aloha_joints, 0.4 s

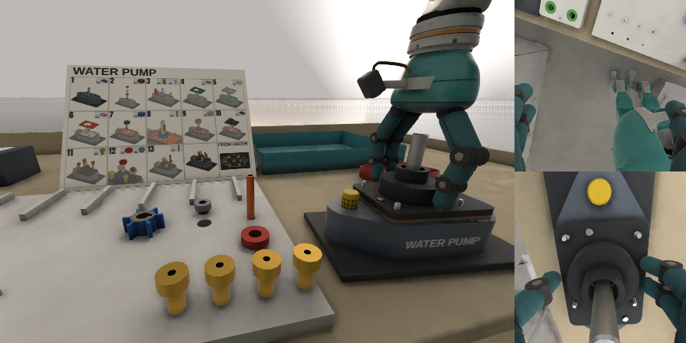R joints 74 101 -64 131 100 -79 71, 327 -344 89, -1 0 -100, 92 -39 -1, 78, tips 0 -48 145, 12 47 146, -12 47 146. L joints 138 85 -83 101 -51 114 -37, 344 275 398, 0 0 -100, 0 -100 0, 126, tips 0 75 145, 12 -74 147, -12 -74 147. Torso joints 473. Base. Head -29 18. Camera 190 -45 189, 83 -45 -31, -48 -88 0
[2.405, 1.476, -1.442, 1.756, -0.889, 1.995, -0.644, 1.00, 0.000, 0.075, 0.145, 0.012, -0.074, 0.147, -0.012, -0.074, 0.147, 1.294, 1.768, -1.125, 2.281, 1.737, -1.378, 1.234, 0.62, 0.000, -0.048, 0.145, 0.012, 0.047, 0.146, -0.012, 0.047, 0.146, 0.473, 0.000, 0.000, 0.000, -0.499, 0.319]

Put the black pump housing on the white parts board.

[2.405, 1.476, -1.442, 1.756, -0.889, 1.995, -0.644, 1.00, 0.000, 0.075, 0.145, 0.012, -0.074, 0.147, -0.012, -0.074, 0.147, 1.291, 1.767, -1.127, 2.283, 1.732, -1.374, 1.236, 0.47, 0.000, -0.037, 0.145, 0.012, 0.037, 0.146, -0.012, 0.036, 0.146, 0.473, 0.000, 0.000, 0.000, -0.496, 0.317]
